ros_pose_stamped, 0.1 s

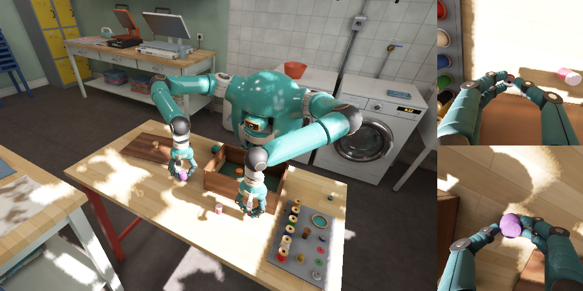R 535 -178 41, 1 -2 -100, 48 -88 2, 32, tips 0 -25 145, 12 25 147, -12 25 146. L 585 145 50, -1 4 -100, 15 -99 -4, 10, tips 0 15 145, 12 -12 146, -12 -12 146. Base. Camera 1074 253 679, -73 -36 -58, -46 89 3
right_pose: {position: {x: 0.5349, y: -0.1776, z: 0.0407}, orientation: {x: 0.969, y: 0.246, z: 0.002, w: 0.010}}
right_gripper: {position: 0.0324}
right_thumb: {thumb_x: 0.0000, thumb_y: -0.0246, thumb_z: 0.1450}
right_index: {index_x: 0.0115, index_y: 0.0248, index_z: 0.1467}
right_middle: {middle_x: -0.0115, middle_y: 0.0250, middle_z: 0.1465}
left_pose: {position: {x: 0.5852, y: 0.1448, z: 0.0500}, orientation: {x: -0.997, y: -0.076, z: 0.004, w: 0.019}}
left_gripper: {position: 0.0095}
left_thumb: {thumb_x: 0.0000, thumb_y: 0.0148, thumb_z: 0.1449}
left_index: {index_x: 0.0115, index_y: -0.0117, index_z: 0.1465}
left_middle: {middle_x: -0.0115, middle_y: -0.0119, middle_z: 0.1461}
base: {forward: 0.0000, left: 0.0000, turn_left: 0.000}

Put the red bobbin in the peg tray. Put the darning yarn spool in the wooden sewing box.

right_pose: {position: {x: 0.5327, y: -0.1688, z: 0.0802}, orientation: {x: 0.969, y: 0.246, z: 0.002, w: 0.011}}
right_gripper: {position: 0.0176}
right_thumb: {thumb_x: 0.0000, thumb_y: -0.0143, thumb_z: 0.1418}
right_index: {index_x: 0.0115, index_y: 0.0163, index_z: 0.1447}
right_middle: {middle_x: -0.0115, middle_y: 0.0160, middle_z: 0.1445}
left_pose: {position: {x: 0.5855, y: 0.1965, z: 0.0677}, orientation: {x: -0.997, y: -0.076, z: 0.005, w: 0.019}}
left_gripper: {position: 0.0000}
left_thumb: {thumb_x: 0.0000, thumb_y: 0.0062, thumb_z: 0.1415}
left_index: {index_x: 0.0115, index_y: -0.0044, index_z: 0.1436}
left_middle: {middle_x: -0.0115, middle_y: -0.0047, middle_z: 0.1433}
base: {forward: 0.0001, left: 0.0001, turn_left: 0.000}
